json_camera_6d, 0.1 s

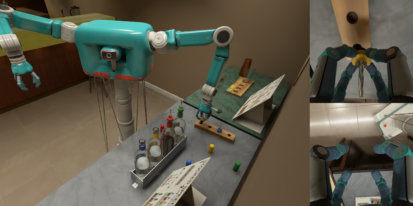R -641 -92 882, -1 81 59, 100 2 -2, 56, tips 0 -35 123, 34 0 123, 0 35 123, -35 0 123. L 308 98 1107, -1 80 60, 6 60 -79, 24, tips 0 18 122, 18 0 121, 0 -20 122, -19 0 122. Base. Camera 814, 2 -81 -59
{"right": {"position": [-0.641, -0.092, 0.882], "rotation": [0.027, -0.591, 0.806, 1.000, 0.025, -0.015], "gripper": 0.056, "thumb": [0.000, -0.035, 0.123], "index": [0.034, 0.000, 0.123], "middle": [0.000, 0.035, 0.123], "ring": [-0.035, 0.000, 0.123]}, "left": {"position": [0.308, 0.098, 1.107], "rotation": [0.998, -0.025, 0.056, 0.059, 0.604, -0.794], "gripper": 0.024, "thumb": [0.000, 0.018, 0.122], "index": [0.018, 0.000, 0.121], "middle": [0.000, -0.020, 0.122], "ring": [-0.019, 0.000, 0.122]}, "base": [0.000, 0.000, 0.000]}

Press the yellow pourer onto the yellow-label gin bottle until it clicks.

{"right": {"position": [-0.641, -0.091, 0.882], "rotation": [0.027, -0.592, 0.805, 1.000, 0.024, -0.016], "gripper": 0.056, "thumb": [0.000, -0.035, 0.123], "index": [0.035, 0.000, 0.123], "middle": [0.000, 0.035, 0.124], "ring": [-0.034, 0.000, 0.123]}, "left": {"position": [0.298, 0.097, 1.060], "rotation": [0.981, -0.106, 0.164, 0.194, 0.596, -0.779], "gripper": 0.009, "thumb": [0.000, -0.002, 0.110], "index": [-0.011, 0.000, 0.102], "middle": [0.000, 0.011, 0.101], "ring": [0.012, 0.000, 0.101]}, "base": [0.000, 0.000, 0.000]}
